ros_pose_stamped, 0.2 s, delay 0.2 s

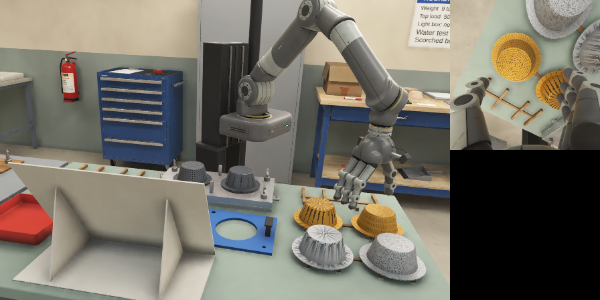R 601 -229 111, -1 0 -100, -48 -88 0, 147, tips 0 -86 176, 30 84 178, 0 84 178, -30 84 179. Base. Camera 824 -1255 549, -55 77 -32, 80 60 4
pose: {position: {x: 0.6009, y: -0.2289, z: 0.1115}, orientation: {x: 0.969, y: -0.248, z: -0.005, w: 0.001}}
gripper: {position: 0.1471}
thumb: {thumb_x: 0.0000, thumb_y: -0.0860, thumb_z: 0.1760}
index: {index_x: 0.0303, index_y: 0.0837, index_z: 0.1782}
middle: {middle_x: 0.0000, middle_y: 0.0844, middle_z: 0.1780}
ring: {ring_x: -0.0303, ring_y: 0.0841, ring_z: 0.1785}
base: {forward: 0.0000, left: 0.0000, turn_left: 0.000}

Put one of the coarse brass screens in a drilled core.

pose: {position: {x: 0.6396, y: -0.2231, z: 0.0961}, orientation: {x: 0.969, y: -0.247, z: 0.001, w: 0.001}}
gripper: {position: 0.1469}
thumb: {thumb_x: 0.0000, thumb_y: -0.0867, thumb_z: 0.1761}
index: {index_x: 0.0303, index_y: 0.0830, index_z: 0.1789}
middle: {middle_x: 0.0000, middle_y: 0.0843, middle_z: 0.1780}
ring: {ring_x: -0.0303, ring_y: 0.0834, ring_z: 0.1786}
